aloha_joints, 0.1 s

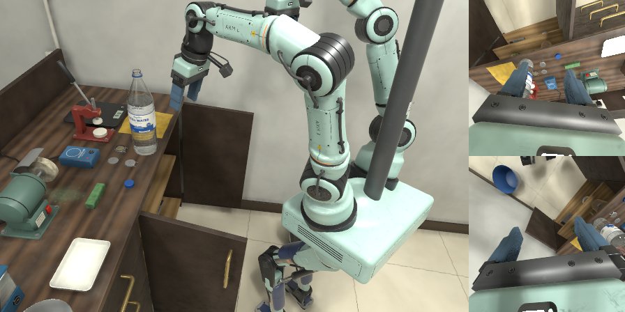R joints -52 27 -2 50 -19 113 42, 296 31 1219, 0 0 -100, 0 100 0, 94. L joints 22 -9 15 93 -23 74 12, 313 351 1108, 18 13 -98, -32 94 7, 65. Torso joints 291. Camera -327 770 1548, 55 -54 -63, -65 -76 8
[0.376, -0.150, 0.267, 1.622, -0.401, 1.291, 0.209, 0.69, -0.910, 0.464, -0.039, 0.869, -0.340, 1.969, 0.740, 1.00, 0.291]

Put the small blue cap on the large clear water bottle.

[0.425, -0.082, 0.232, 1.714, -0.487, 1.044, 0.369, 0.69, -0.910, 0.464, -0.039, 0.869, -0.340, 1.969, 0.740, 1.00, 0.291]
